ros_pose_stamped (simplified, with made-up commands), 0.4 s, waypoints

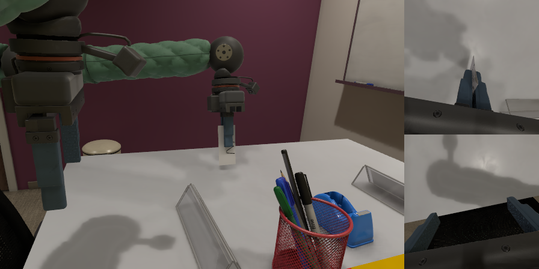R 769 -165 143, 0 0 -100, 0 -100 0, 110. L 1085 100 70, 1 -23 -97, 1 -97 23, 2. Camera 837 -503 295, 27 91 -31, 96 -28 4
right_pose: {position: {x: 0.7685, y: -0.1648, z: 0.1430}, orientation: {x: 1.000, y: 0.000, z: -0.001, w: 0.001}}
right_gripper: {position: 0.1100}
left_pose: {position: {x: 1.0849, y: 0.1005, z: 0.0703}, orientation: {x: 0.993, y: 0.004, z: 0.002, w: 0.116}}
left_gripper: {position: 0.0019}

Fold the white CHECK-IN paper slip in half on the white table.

right_pose: {position: {x: 0.7685, y: -0.1648, z: 0.1430}, orientation: {x: 1.000, y: 0.000, z: -0.001, w: 0.000}}
left_pose: {position: {x: 1.0858, y: 0.1033, z: 0.0527}, orientation: {x: 0.963, y: 0.004, z: 0.000, w: 0.269}}
left_gripper: {position: 0.0052}
